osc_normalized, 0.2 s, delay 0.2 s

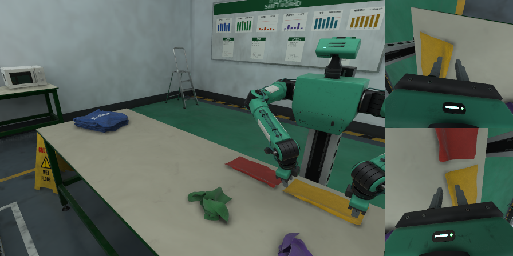R 624 42 887, -43 -1 -90, -90 1 43, 32. L 624 295 887, -43 -1 -90, 90 0 -43, 34. Base. Camera 1498 296 1459, -67 -64 -37, -69 72 0

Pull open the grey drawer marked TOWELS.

[0.010, 0.000, -0.006, 0.000, 0.000, 0.000, 0.41, 0.011, 0.000, -0.007, 0.000, 0.000, 0.000, 0.38, -0.114, 0.000, 0.000]
